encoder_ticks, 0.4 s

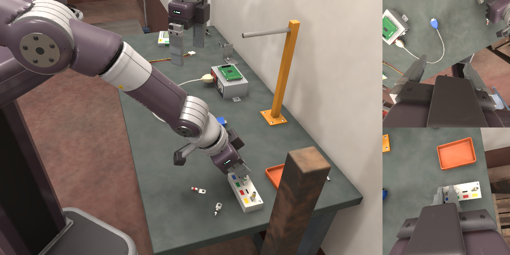R joints -36 69 38 29 31 11 -38, 559 199 48, 40 41 -82, 71 -70 0, 14. L joints 21 12 21 116 0 31 -21, 360 304 254, 0 0 -100, 0 -100 0, 94. Torso joints 800. Camera 703 -313 606, -37 67 -64, 88 48 0
1640,2828,2480,2381,2401,2173,1612,14,2286,2188,2284,3366,2048,2403,1809,94,800

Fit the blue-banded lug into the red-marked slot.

1638,2834,2466,2396,2386,2166,1626,0,2287,2188,2284,3366,2048,2403,1809,94,800
